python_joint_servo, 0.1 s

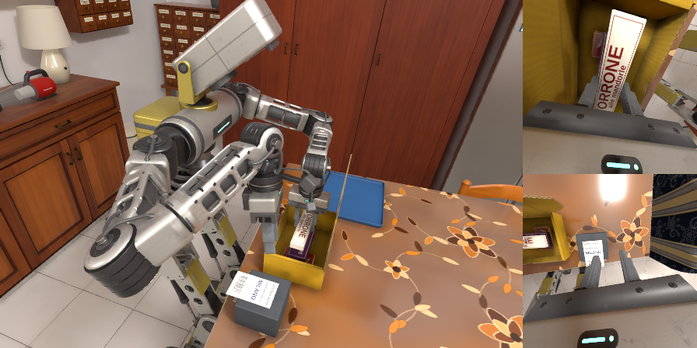R joints 87 67 -59 129 93 -114 49, 349 -287 296, 19 -14 -97, 16 -97 17, 34. L joints 76 16 -86 102 77 -93 -6, 376 -2 113, 0 0 -100, -100 2 0, 39. Torso joints 408. Base. Camera 463 -735 751, -25 80 -54, 94 33 4
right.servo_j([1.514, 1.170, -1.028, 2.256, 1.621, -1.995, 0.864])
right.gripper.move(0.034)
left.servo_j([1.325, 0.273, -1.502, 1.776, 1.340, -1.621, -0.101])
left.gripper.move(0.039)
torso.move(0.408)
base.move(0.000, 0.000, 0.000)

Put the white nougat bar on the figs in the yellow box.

left.servo_j([1.276, 0.274, -1.540, 1.753, 1.283, -1.576, -0.116])
left.gripper.move(0.034)
